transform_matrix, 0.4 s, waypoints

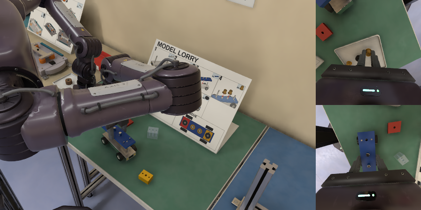R 333 19 84, -1 6 -100, 97 24 0, 44. L 294 213 41, 0 0 -100, -93 36 0, 15. Base. Camera 125 -615 807, 37 65 -67, 88 -47 4
right matrix: -0.242 0.970 -0.013 0.333 0.968 0.243 0.061 0.019 0.063 0.002 -0.998 0.084; gripper: 0.044
left matrix: -0.357 -0.934 0.001 0.294 -0.934 0.357 0.002 0.213 -0.002 -0.001 -1.000 0.041; gripper: 0.015
base: 0.000 0.000 0.000

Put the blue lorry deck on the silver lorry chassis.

right matrix: -0.242 0.970 -0.019 0.333 0.967 0.243 0.073 0.020 0.075 -0.001 -0.997 0.075; gripper: 0.033
left matrix: -0.357 -0.934 0.002 0.294 -0.934 0.357 0.002 0.213 -0.003 -0.001 -1.000 0.041; gripper: 0.000
